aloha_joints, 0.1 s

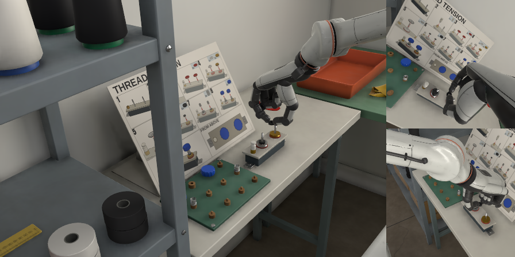R joints 13 -12 127 9 35 -35, 536 -53 92, 0 1 -100, 100 2 0, 2, tips 25 49 155, 26 80 157, 9 64 90, -15 60 80, -31 59 72. Torso joints 304. Base. Camera -41 831 656, 62 -62 -48, -72 -69 -5
[0.228, -0.217, 2.216, 0.148, 0.619, -0.615, 0.01, 0.025, 0.049, 0.155, 0.026, 0.080, 0.157, 0.009, 0.064, 0.090, -0.015, 0.060, 0.080, -0.031, 0.059, 0.072, 0.304, 0.000, 0.000, 0.000]

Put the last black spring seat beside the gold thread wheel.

[0.291, -0.177, 2.184, 0.214, 0.624, -0.750, 0.00, 0.025, 0.056, 0.152, 0.027, 0.074, 0.154, 0.009, 0.064, 0.090, -0.015, 0.061, 0.080, -0.030, 0.059, 0.073, 0.304, 0.000, 0.000, 0.000]
